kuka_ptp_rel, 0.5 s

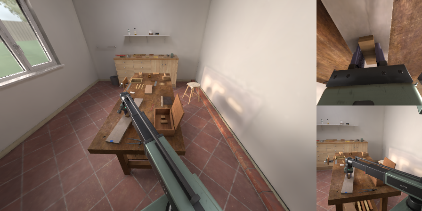R joints -1 185 185 0 -90 39, 820 15 34, 0 0 -100, 62 79 0, 29. Torso joints 607. Base. Camera 33 128 645, 72 -39 -57, -47 -88 0

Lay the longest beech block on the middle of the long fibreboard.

GRIP(55.0)
SET_torso({t1 4.6})
